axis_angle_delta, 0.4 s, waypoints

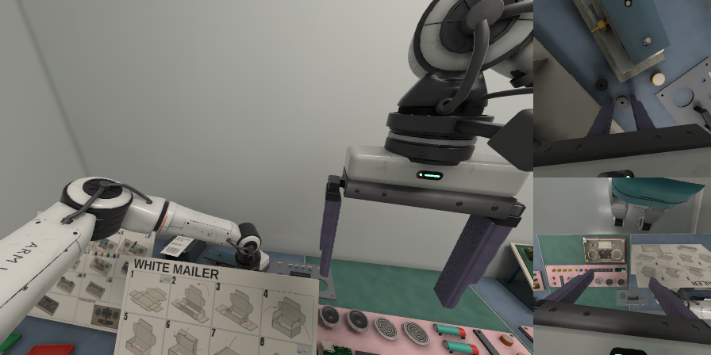R 367 -63 1179, 0 0 -100, 0 100 0, 128. L 499 186 813, 0 0 -100, 92 -38 0, 38. Base. Camera 159 28 1389, 88 28 -38, 30 -95 0

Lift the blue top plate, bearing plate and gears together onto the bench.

right position: 0.0 0.0 0.0
left position: 1.7 2.9 12.6; rotation: -0.03 0.00 1.00 10.1; gripper: 5.6
base: 0.0 0.0 0.0
